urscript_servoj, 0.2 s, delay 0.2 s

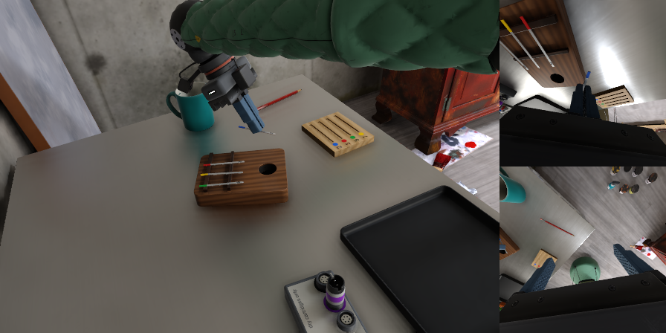R joints 109 33 -95 80 104 -97 48, 896 -165 1145, 0 0 -100, 0 -100 0, 110. L joints 101 24 -111 63 118 -103 24, 913 187 943, -45 8 -89, -20 -98 2, 3. Torso joints 591. Camera 743 758 1314, 25 -74 -62, -97 -24 -11
servoj([1.8950, 0.5729, -1.6577, 1.3987, 1.8153, -1.6998, 0.8303]) # right
rq_move(0) # right
servoj([1.7567, 0.4204, -1.9431, 1.1043, 2.0600, -1.8033, 0.4272]) # left
rq_move(248) # left
set_torso([0.591])

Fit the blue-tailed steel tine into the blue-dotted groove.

servoj([1.7904, 0.4516, -1.9293, 1.3572, 1.9766, -1.7610, 0.3399]) # left
rq_move(255) # left
